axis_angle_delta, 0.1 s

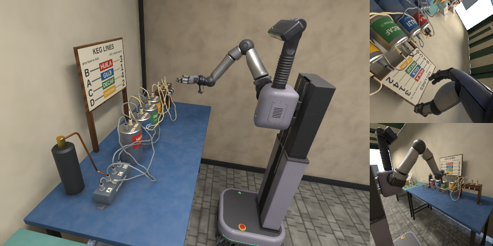R 592 -200 349, 98 -20 4, 19 96 19, 60, tips 13 3 104, 20 75 106, 5 76 105, -8 34 55. Base. Camera 352 1041 726, 13 -87 -48, -98 -18 5

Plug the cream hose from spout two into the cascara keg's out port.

done
